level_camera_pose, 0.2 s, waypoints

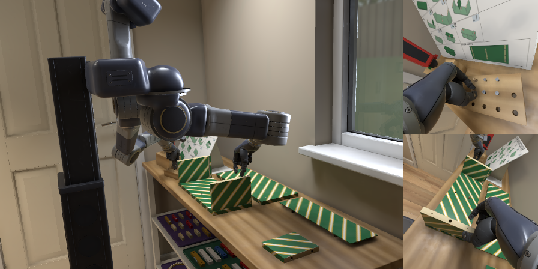R 119 420 1326, -20 97 -11, -35 3 94, 19, tips 15 23 124, 16 70 125, 6 43 74, -10 40 66, -22 39 60. L -169 524 1803, 0 100 0, -29 0 -96, 0, tips 15 -37 124, 16 -54 126, 7 -45 63, -10 -43 56, -22 -41 51. Base. Camera 1330, -1 20 98, 100 6 0
R530605581480597489465503594019t500500500i500500500m500500500r500500500l500500500 L458631701500600500471500404000t500500500i500500500m500500500r500500500l500500500 B500500500

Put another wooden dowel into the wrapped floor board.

R530605582480597489465503594019m500500499 L457629701500600500471500404000t502488496i502512496m500501500
